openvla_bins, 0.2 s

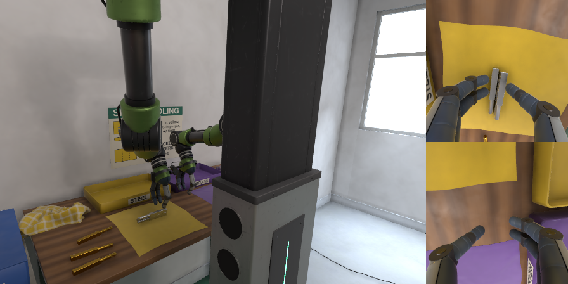R -127 216 1167, -10 96 26, -66 -26 71, 39, tips 0 -29 145, 12 28 147, -12 28 147. L -207 240 1005, -5 97 22, 67 20 -71, 26, tips 0 22 145, 12 -21 147, -12 -21 147. Base. Camera 1344, 4 -98 -21

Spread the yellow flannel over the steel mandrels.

128 128 128 128 128 128 79 128 128 128 128 128 128 128 128 128 128 126 128 128 128 128 53 128 128 128 128 128 128 128 128 128 128 128 128
